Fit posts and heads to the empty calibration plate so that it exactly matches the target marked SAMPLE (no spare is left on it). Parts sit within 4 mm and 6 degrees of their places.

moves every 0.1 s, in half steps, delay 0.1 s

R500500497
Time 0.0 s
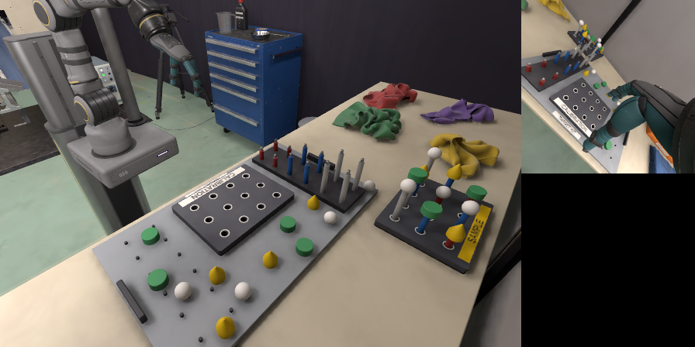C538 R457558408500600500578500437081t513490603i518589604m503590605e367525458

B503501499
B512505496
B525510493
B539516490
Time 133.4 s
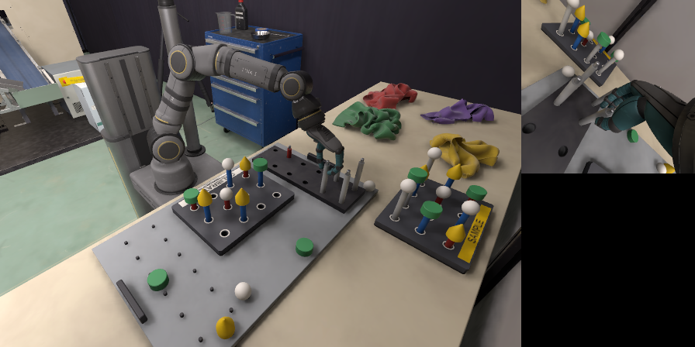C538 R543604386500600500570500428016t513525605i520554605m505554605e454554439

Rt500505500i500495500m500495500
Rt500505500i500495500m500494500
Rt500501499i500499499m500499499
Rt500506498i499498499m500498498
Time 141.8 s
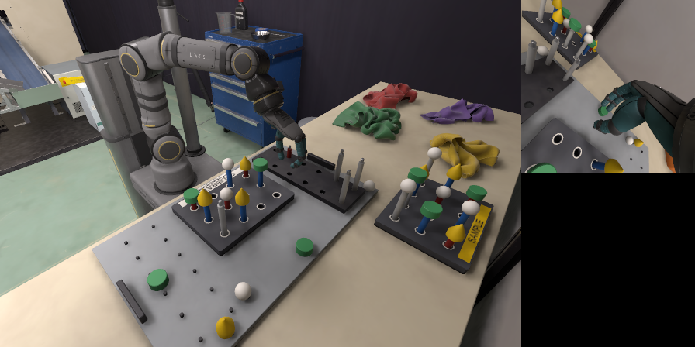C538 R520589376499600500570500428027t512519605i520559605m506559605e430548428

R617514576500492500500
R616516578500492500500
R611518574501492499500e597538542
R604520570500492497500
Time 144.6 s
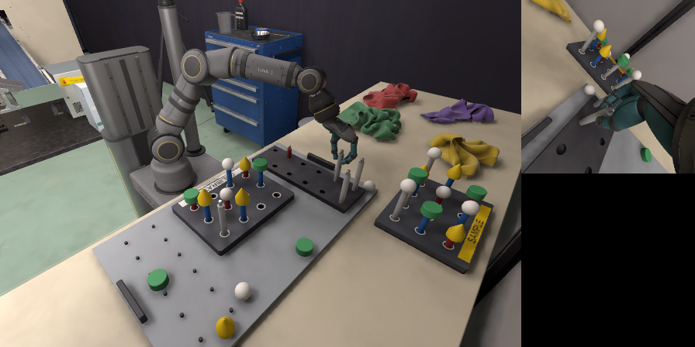C538 R555605398500600500576500435011t513528605i520551606m506552606e461558442

Rt500501500i500497500m500494500
Rt500505498i499498499m500498499
Rt501508497i499497498m500498498
Rt501507498i499498499m500500498
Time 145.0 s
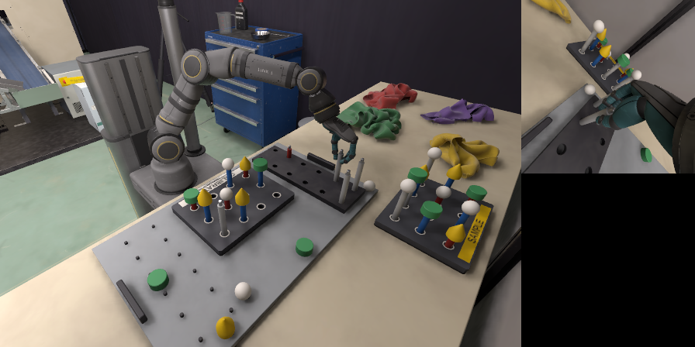C538 R555605398500600500576500435008t513528605i520549606m506549606e461558442

hold
Rm499498499
R500500497
hold
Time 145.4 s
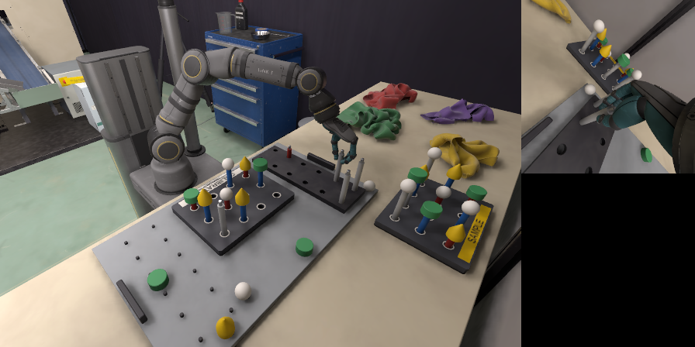C538 R555605398500600500576500435008t513529605i520550606m505550605e461558442

hold
R499500499
R499498499
R499484499
R497468497t500505498
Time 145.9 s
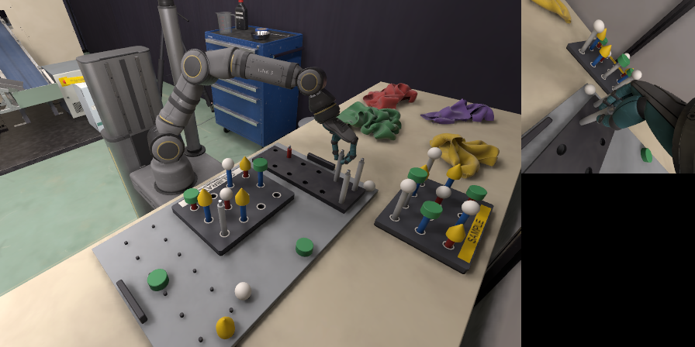C538 R555605398500600500576500435008t513529605i520549606m505550605e461558442

R487448491
R471436484i500496499
R440438468
R413450453
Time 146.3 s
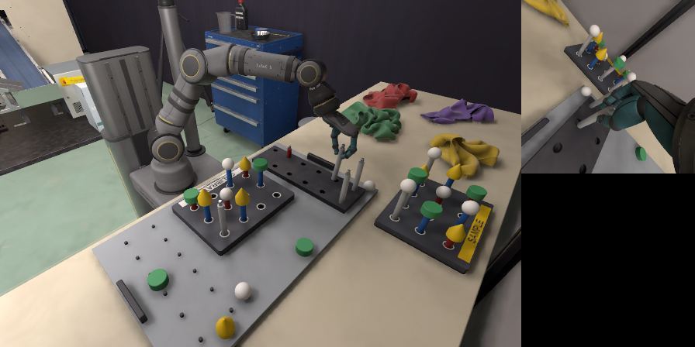C538 R554599398500600500576500435008t513529604i520549606m505550605e459557441

R389470440t500506499m500497499
R379488434
R375500433
R375508433
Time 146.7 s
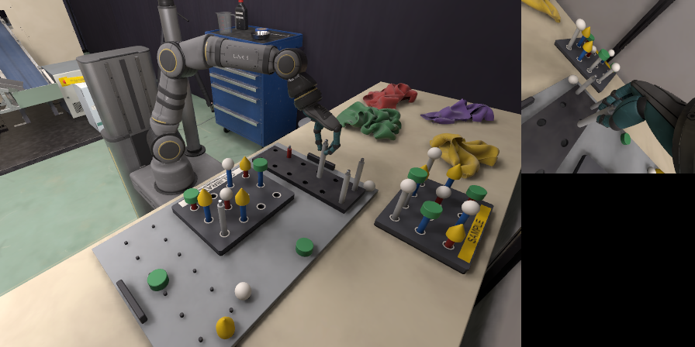C538 R539593390500600500576500435007t512529605i521549606m505550605e445550436

R376510434
R378510435e376506423
R382510436
R389510440
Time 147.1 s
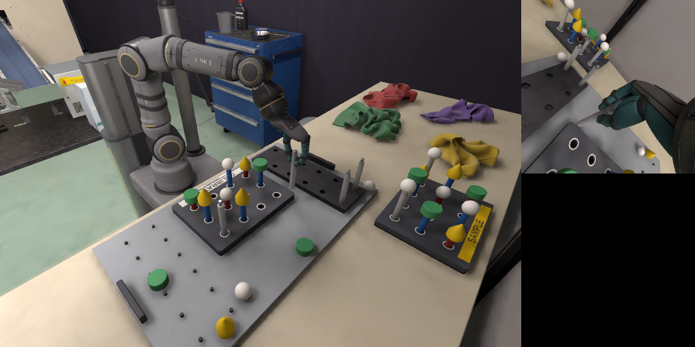C538 R519594380500600500576500435007t512530605i521549606m505550605e425548426

R408514452
R433514464499500501500
R461512481
hold
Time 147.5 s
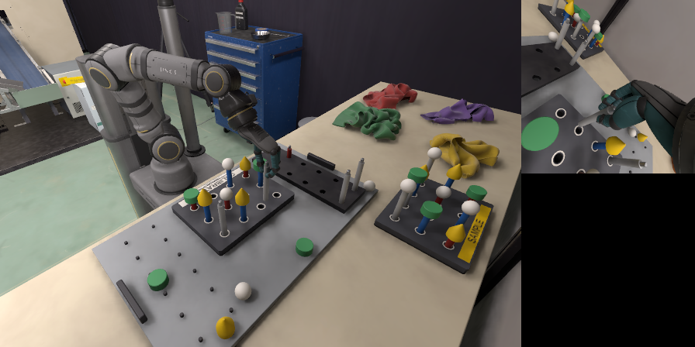C538 R504596373500600500576500435007t512530605i521549606m505550605e410551419

R494502495
hold
R500500497
hold
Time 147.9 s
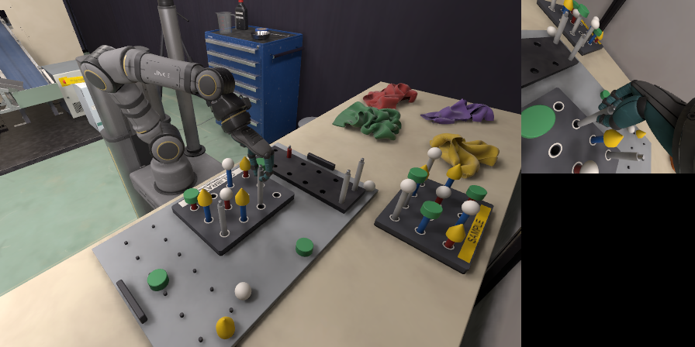C538 R501597371500600500576500435007t512530605i521549606m505550605e408551419

hold
Rt501506498i498496498
hold
R501500501
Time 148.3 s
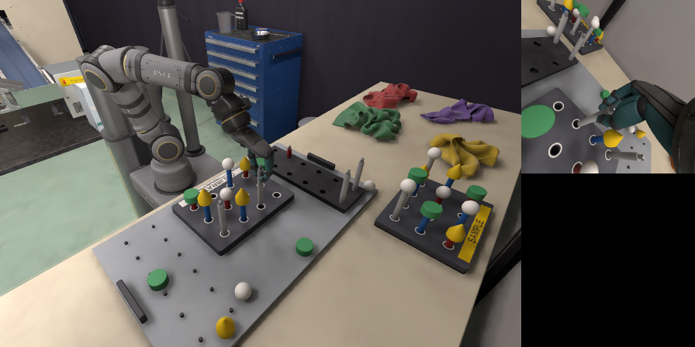C538 R501597371500600500576500435007t512530605i520548605m505550605e408551419

hold
hold
R501500499
hold
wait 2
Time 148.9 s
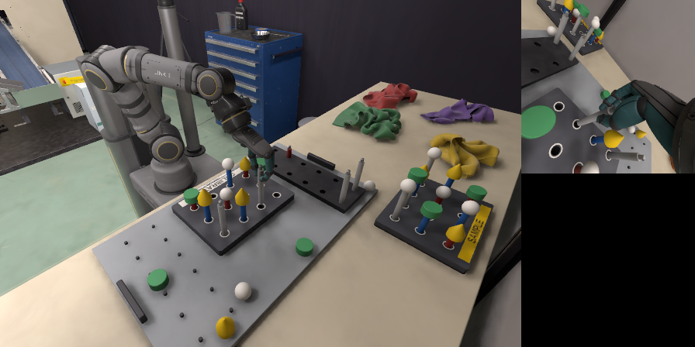C538 R501597372500600500576500435007t512529605i520549605m505550605e408551419

R499506499
R499514499
R499520499
R500522500
R501522499
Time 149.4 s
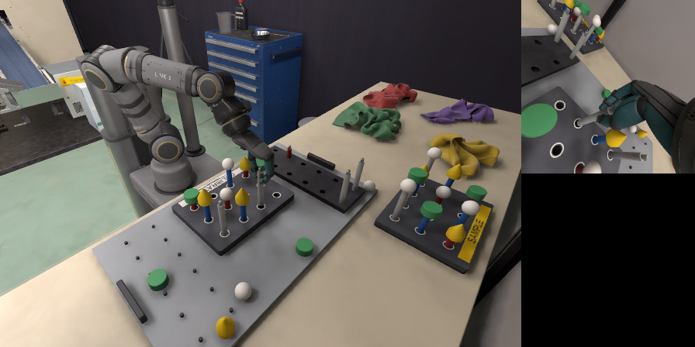C538 R501599372500600500576500435007t512529605i520549605m505550605e408551419

R501522499
R501522499
R501520499
R500516500
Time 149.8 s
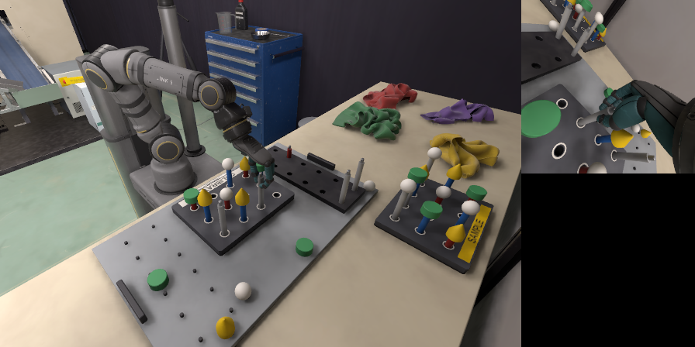C538 R501603372500600500576500435007t512529605i520549605m505550605e409551420

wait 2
R500500497
R500500497
hold
Rt500503499i500498499m500499499
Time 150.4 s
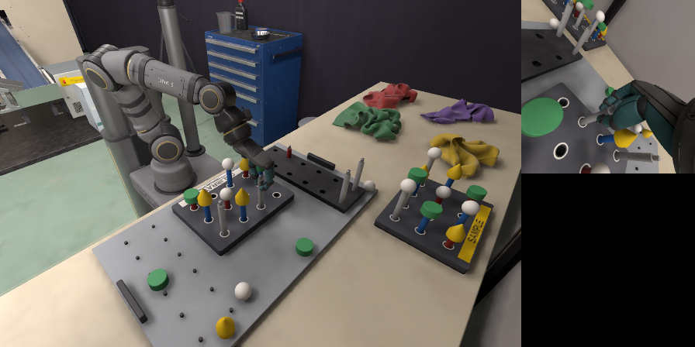C538 R501604372500600500576500435007t512529605i520549605m505549605e409551420

Rt500499500i500499500m500499500
Ri500501500m500501500
Rt500499500i500502500m500502500
Rt500498500i500503500m500503500
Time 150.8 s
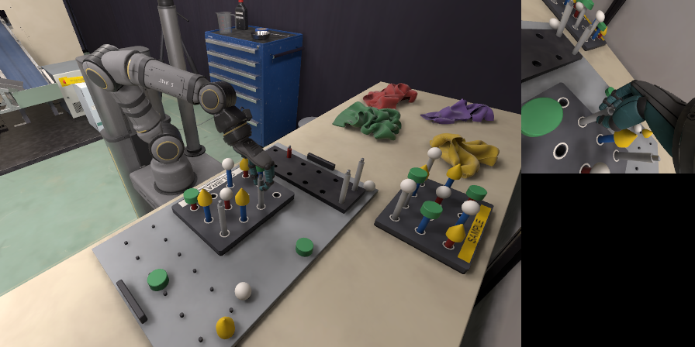C538 R501604372500600500576500435009t512528605i520549605m505550605e409551420

Rt500497500i500503500m500503500
Rt500494500i500506500m500505500
Rt500496500
hold
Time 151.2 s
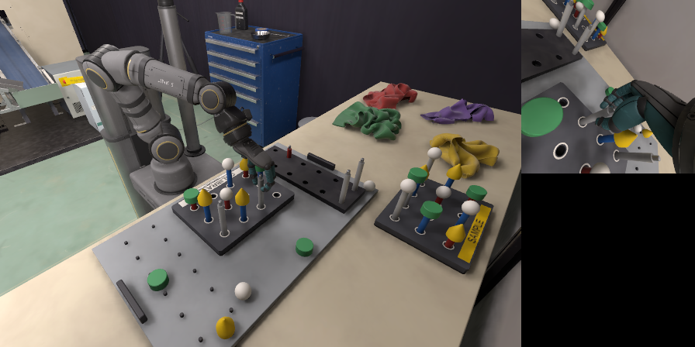C538 R501604372500600500576500435018t512524605i520555605m505555605e409551420

hold
R501490499t501499500e497502492
R501470499
R503444500
R504418501
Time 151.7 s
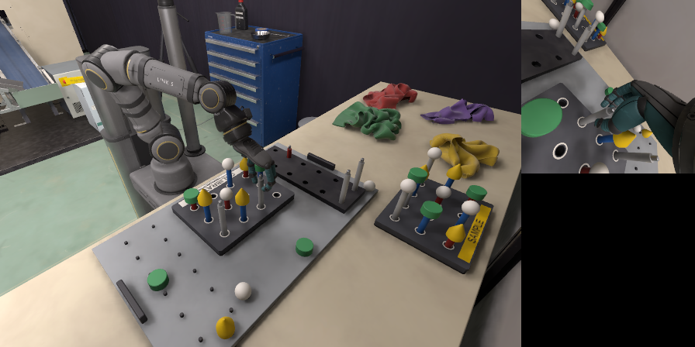C538 R501603372500600500576500435022t513522605i520557605m505556605e409551419

R522410506500498500500t500498500i500502500m501503500
R550420513
R585446523501496501500t500498500i500502500
R612474531501496501500
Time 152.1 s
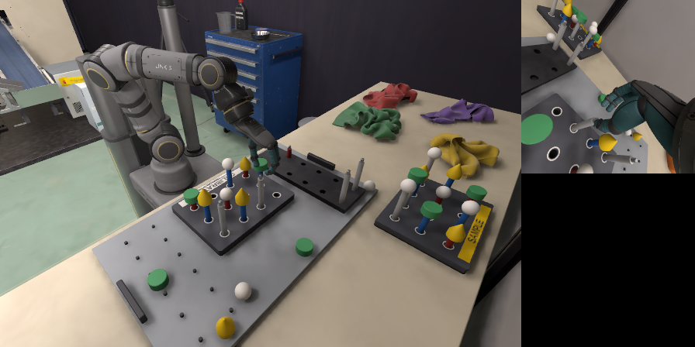C538 R504590372500600500576500435025t513521605i520558605m506559605e411550419

R626494536501494501500
R632504539499494499500
R636508537
R638512536498494496500
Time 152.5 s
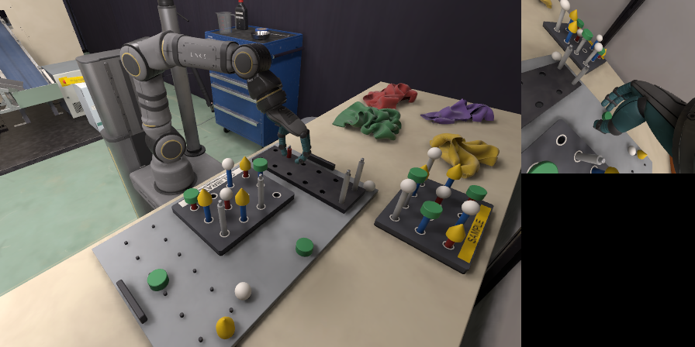C538 R522587377498600501578502437027t513520605i520559605m506559605e433548429

R638520533500494497500
R635524533
R632526533501494499500
R626526533
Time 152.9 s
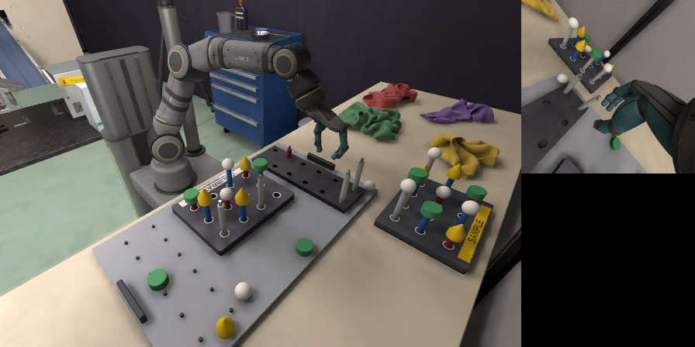C538 R544589383499600500580501439027t513520605i520559605m506559605e456555438

R609526529501496499500
R585526520
R554522511501498499500
R529514504
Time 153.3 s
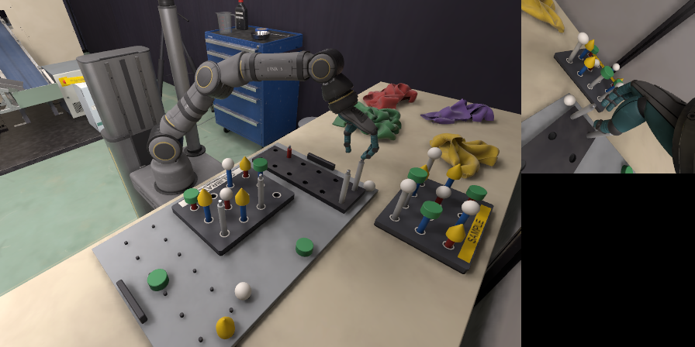C538 R562593388499600500581501441027t513520605i520559605m506559605e472566435

hold
hold
hold
hold
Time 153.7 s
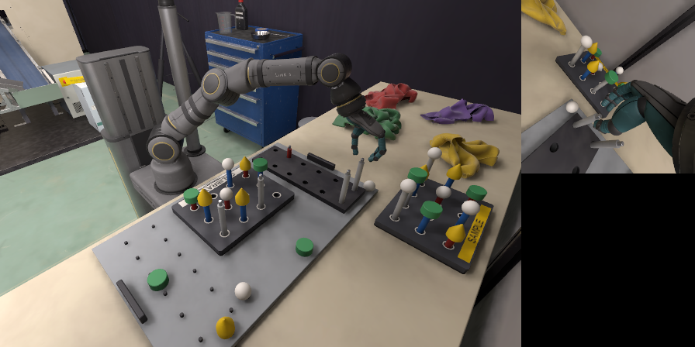C538 R566595389499600500581501442027t513520605i520559605m506559605e475569433

hold
hold
R497496497
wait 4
R497518497
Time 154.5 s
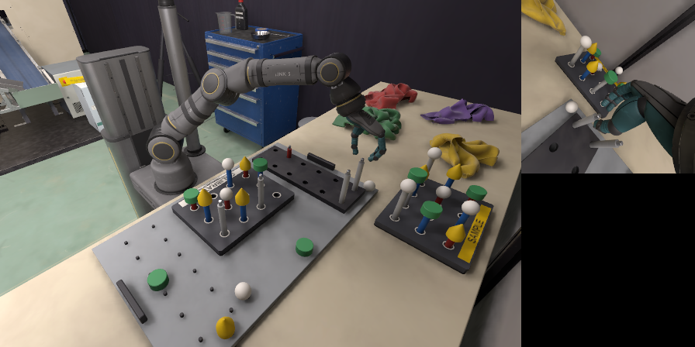C538 R566595388500600500581501442027t513520605i520559605m506559605e474568433

R497534497t500502500i500498500m500498500e498498520
R499550499t500505499m499498499e497498524
R499552499t500503500m500498500
R499544499t500505500i500495500m500495500
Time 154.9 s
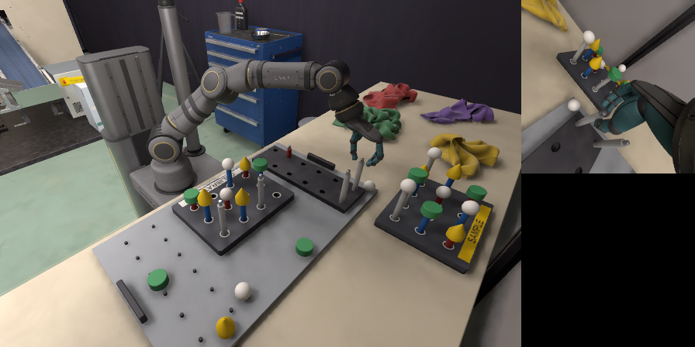C538 R566600388499600500581501442023t513522604i520557605m505558605e474568435

R499530499
Rt500504500i500495500m500495500
R500506497t500504500i500495500m500495500
Rt500504500i500495500m500495500
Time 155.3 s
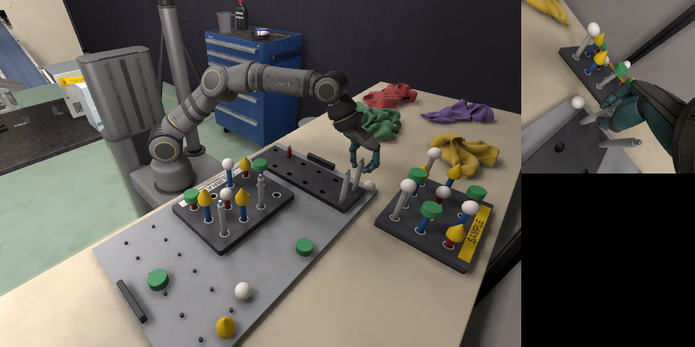C538 R566605388500600500581501442013t513527604i520552605m506552605e474568437

Rt500504500i500495500m500495500
Rt500499500i500496500m500499500
R499500499t500505498i499498499m500498499
Rt500507498
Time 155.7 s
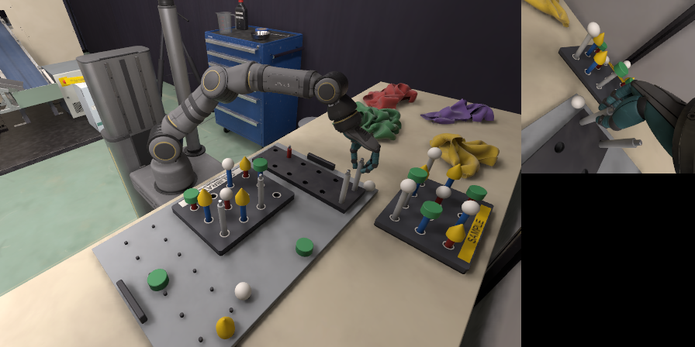C538 R566605388500600500581501442009t513527605i520548606m506549606e474568437

Rm500497499
Ri500498499
Rt500505499
hold
hold
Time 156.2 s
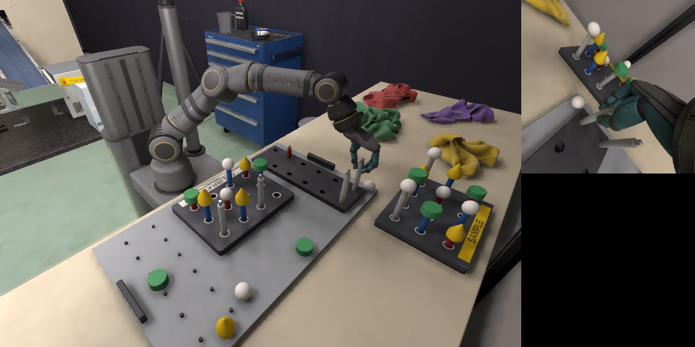C538 R566605388500600500581501442008t513529605i520549605m506549606e474568437

R499482499
R496466499
R480444495
R460434491499498499500t501506498
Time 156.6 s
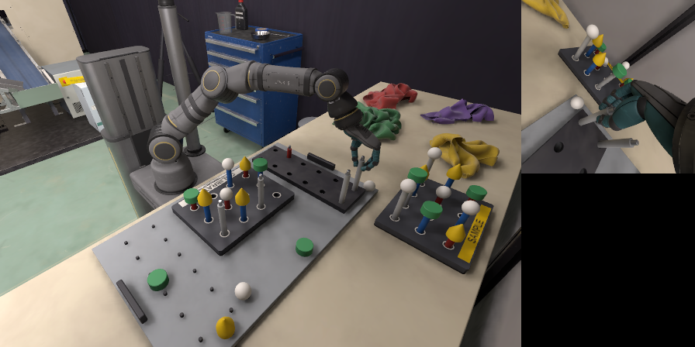C538 R566602388499600500581501442008t513529605i520549605m506549606e474568436

R423438487499496499500
R390454484500494500500
R366474481500494500500i499497499m499496498
R355492479501494501500
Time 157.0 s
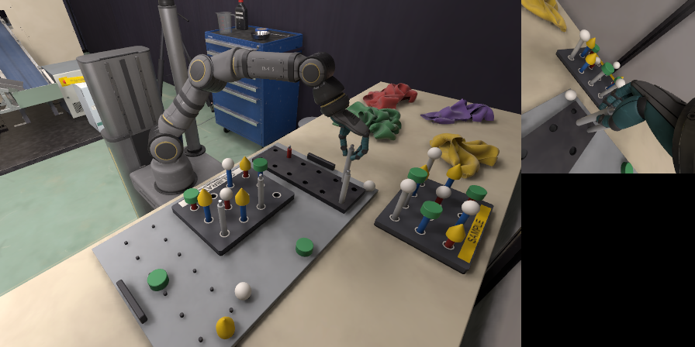C538 R554593387500600500582499443008t513529604i520549605m506549606e466561438

R355502479501494501500
R356510480501494501500
R362518480503492503500
R367520480
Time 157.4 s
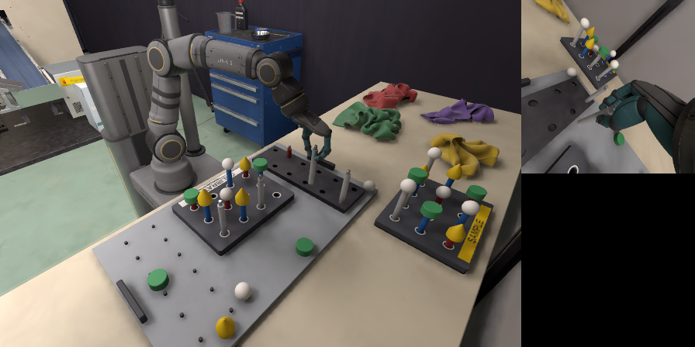C538 R531593385501600500584499446007t513529604i520549605m505549605e442549435

R387520481500494503500
R413514486499496501500
R443510491
hold
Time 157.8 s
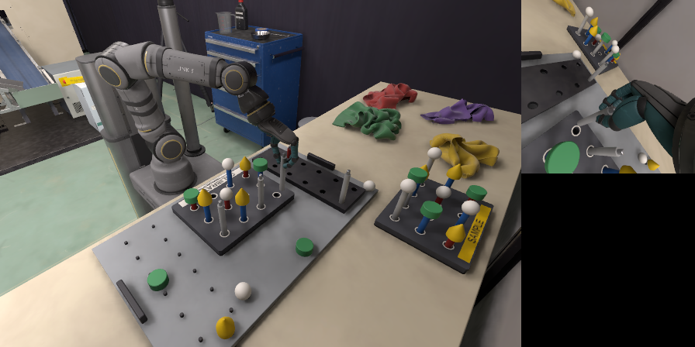C538 R514596382500600500586500449007t513529604i520549605m505549605e417549419

hold
hold
hold
hold
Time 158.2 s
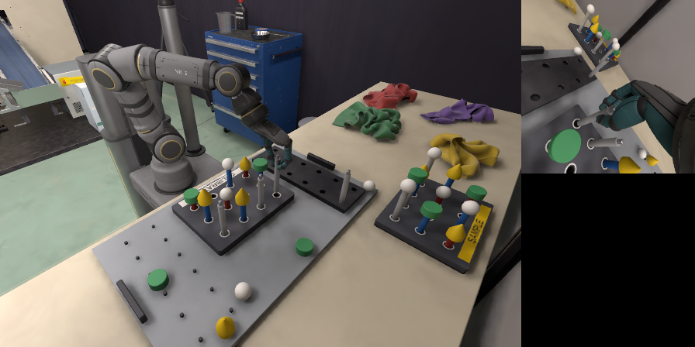C538 R512597382500600500586500449007t513529604i520549605m505549605e413550418

hold
R501500499
hold
Rt499506499
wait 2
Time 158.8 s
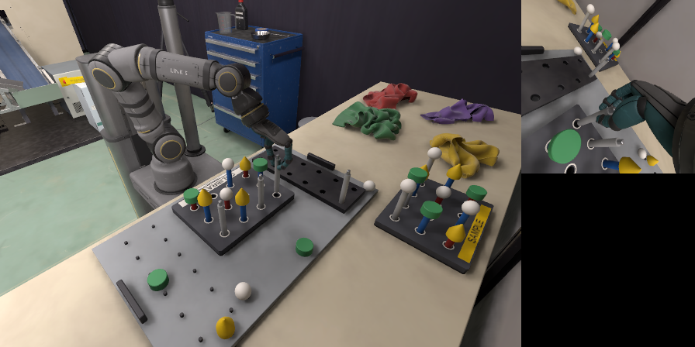C538 R512597382500600500586501449007t513529605i520549605m505549605e414550418

hold
R499506501
R497514503
R497520503
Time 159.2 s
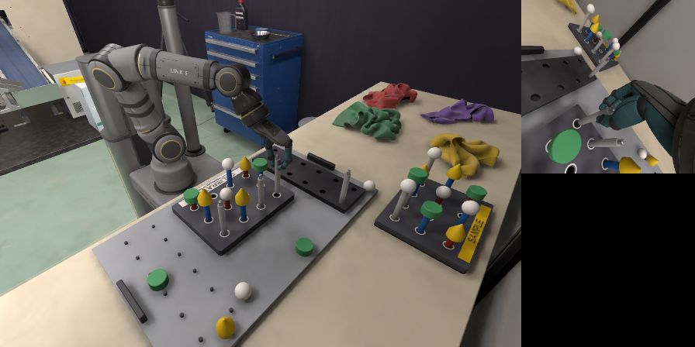C538 R512598382500600500586500449007t513529605i520549605m505549605e414550418

R499522501
R501522499
R501522499
R501522499
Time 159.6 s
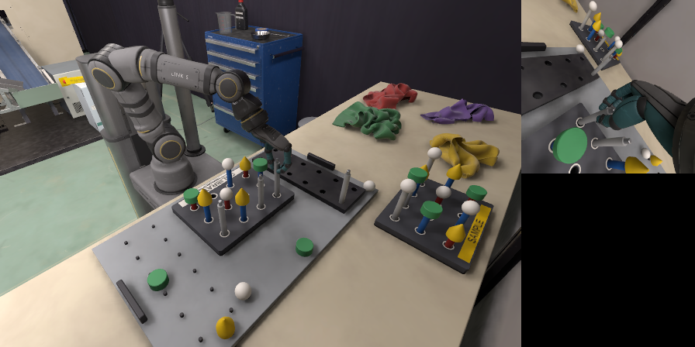C538 R512601383500600500586500449007t513529605i520549605m505549605e413550418

R501520499
R501516499
hold
hold
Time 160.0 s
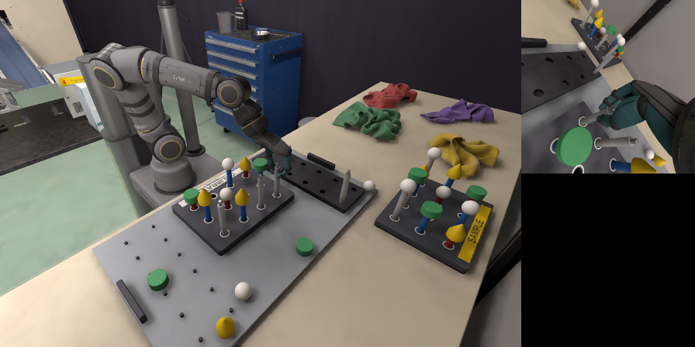C538 R512604383500600500586501449007t513529605i520549605m505549605e414550418

hold
Rt500505498m500498499
Rt500502500i500499500m500499500
Rt500499500i500501500m500501500
Rt500499500i500502500m500501500
Rt500498500i500502500m500502500
Rt500497500i500503500m500503500
Rt500494500i500506500m500506500
Ri500505500
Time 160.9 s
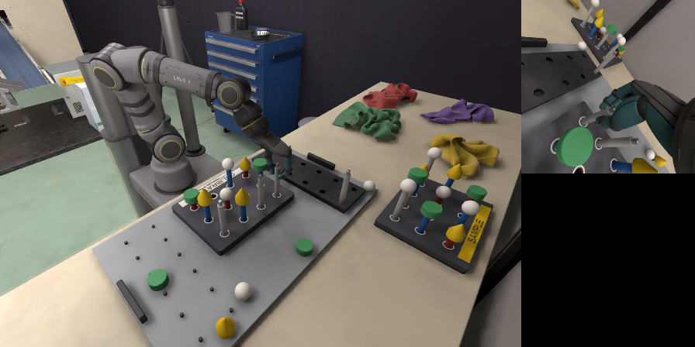C538 R512604383500600500586501449012t512526605i520551605m505551605e414550418

hold
Rt500499499
hold
hold
R501496499
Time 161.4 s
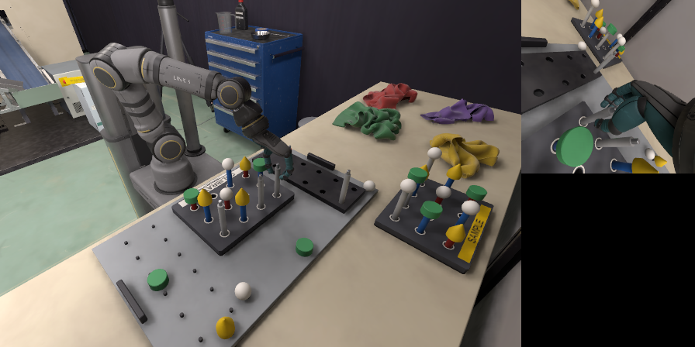C538 R512604383500600500586500449022t512522604i520556605m505556605e414550418

R501480499
R500458497
R498434493
R495418485500502500500t500497500i500503500m500503500
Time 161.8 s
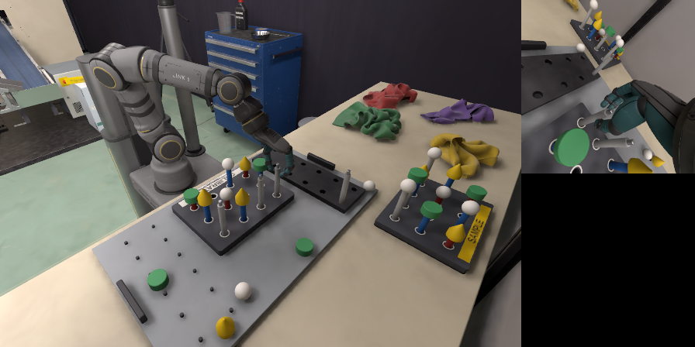C538 R512601383500600500586501449022t512522604i520556605m505556605e414550418

R488428457500506500500t500492500i500509500m500509500
R481450426500510500500t500489500i500511500m500511500
R474482395500514500500e514502491
R470506378500518500500e519502488
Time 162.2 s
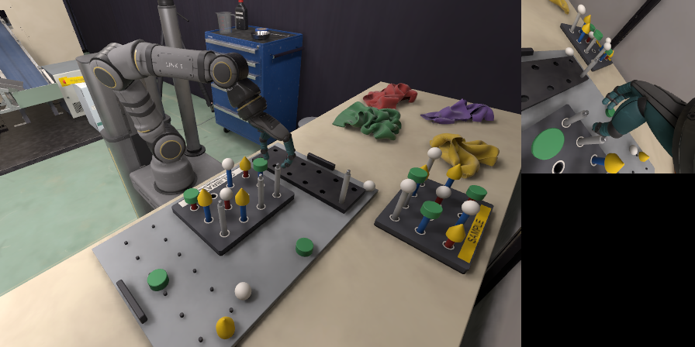C538 R510590376500600500584500446040t512513604i520565605m505566606e414550418

R467524370499520499500
R465532369499520499500
R465536369499520499500
R465536369499520499500
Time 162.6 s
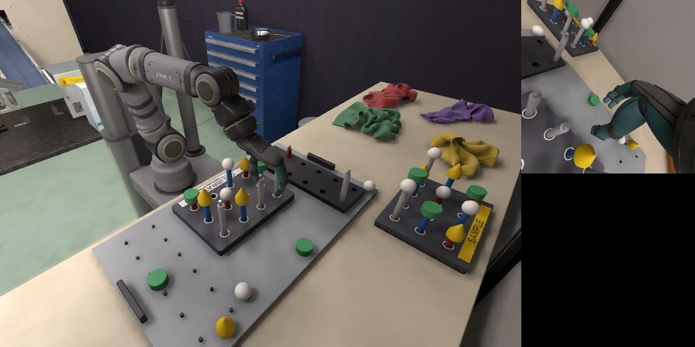C538 R504594356500600501578500438045t512510604i520568605m505568605e418550416

R467538367499520499500
R467542367499520501500
R465548369499520501500
R467554373499520501500
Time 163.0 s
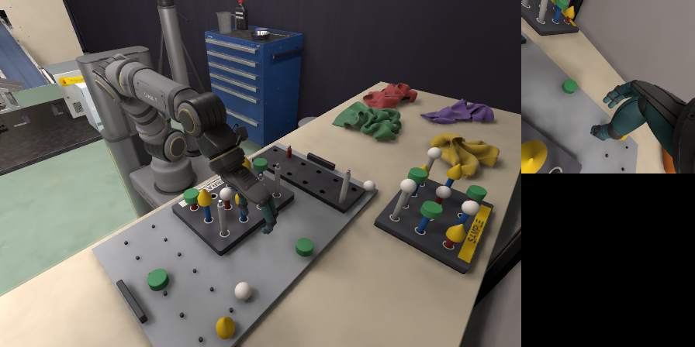C538 R498599336500600500571500430045t512510604i520568605m505568605e420553407

R470568387499518501500
R476576408500514500500
R486576438
R493566466499504499500
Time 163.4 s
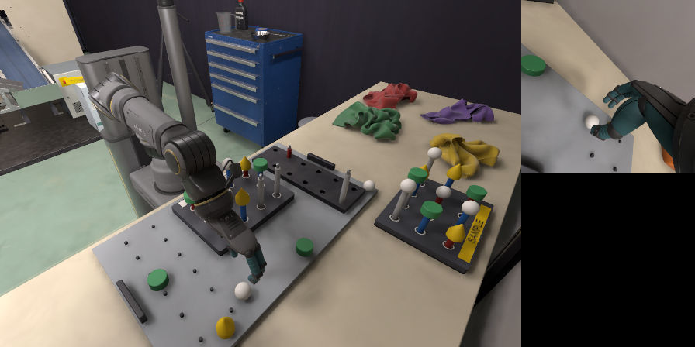C538 R493610319500600501565501424045t512510604i520568605m505568605e421560395

R496544486
hold
hold
R500502500
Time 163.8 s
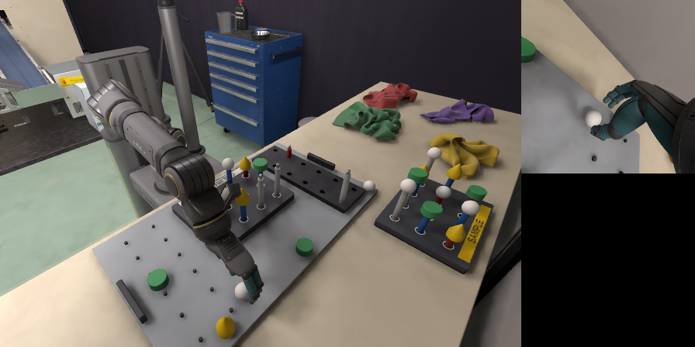C538 R493617316500600500564500423045t512510604i520568605m505568605e421563392

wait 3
R500512500
R500524500t500501500m500499500
R500534500t501506500i500498500m500497499
R500534500500502500500t500503500m500497500
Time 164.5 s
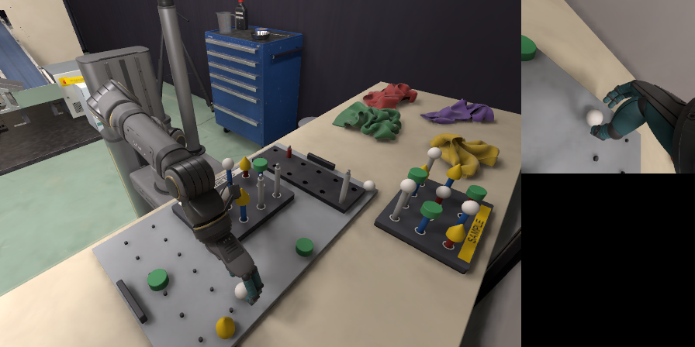C538 R493618316500600500564500423045t512510604i520568605m505568605e421563392

R500528500t500505500i500495500m500495500
R500520500t500504500i500495500m500495500
Ri500495500m500495500
Rt500503500i500495500m500495500
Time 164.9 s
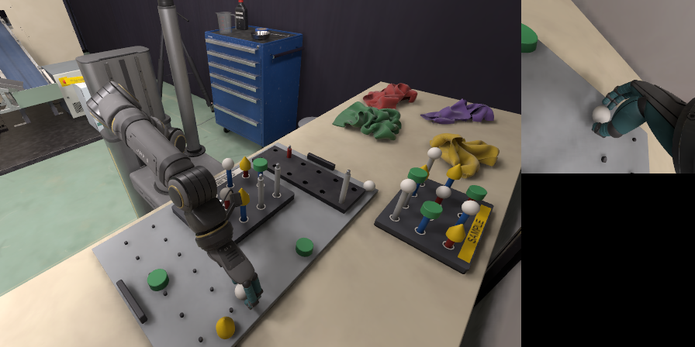C538 R493623316500600500563500422035t513516604i520563605m505563605e421563391

Rt500503500i500495500m500495500
Rt500503500i500495500m500495500
R500500500t500499500i500495500m501500500
Rt500502500i500499500m500499500
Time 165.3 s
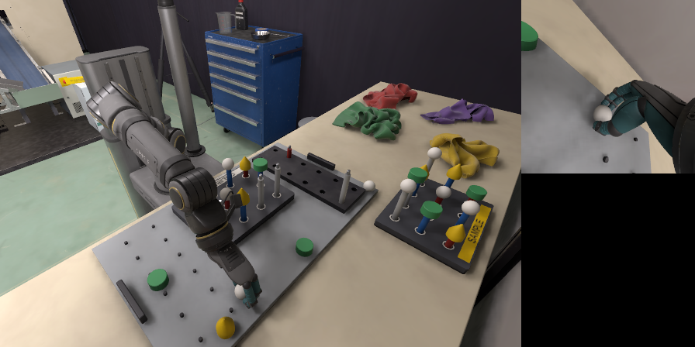C538 R493623316500600500563500422027t513518604i520558605m505558606e421563391

Rt500506499i499499499m500498499
Ri499500499
Ri500498499m500497499
Ri500498500
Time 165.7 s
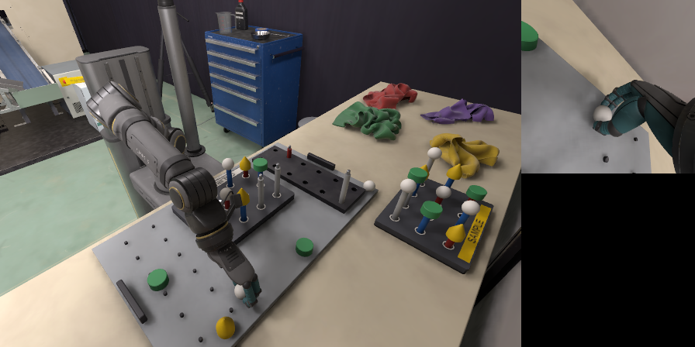C538 R493624316500600500563500422027t513518604i520558605m505557605e421563391

hold
hold
R500484500
R499466501
R495440512
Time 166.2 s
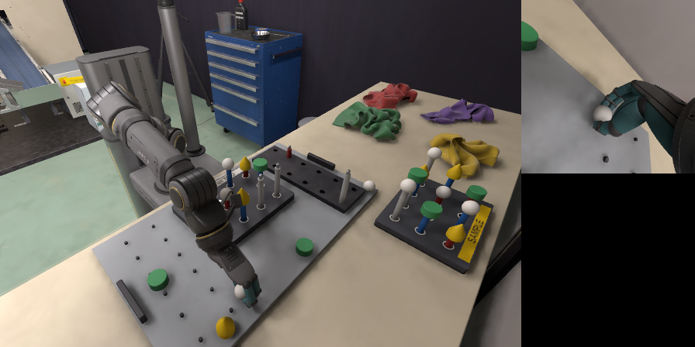C538 R493623316500600500563500422027t513518604i520558605m505557605e421563391

R489420527i500497499
R481406548
R475400566
R469402582t501506499
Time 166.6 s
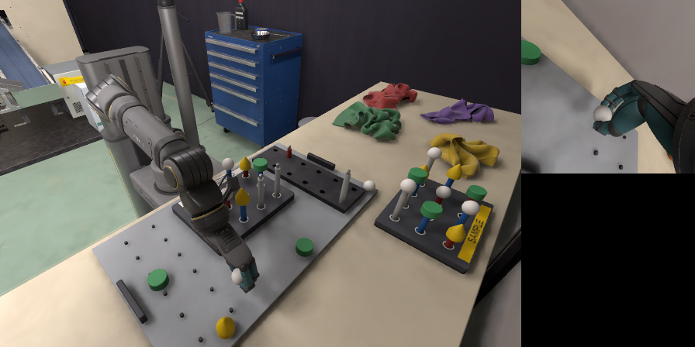C538 R491613319500600500563500422026t512518604i520557605m505557605e419560396

R466408591
R465416595
R465426598e475468599
R466442594e456486576
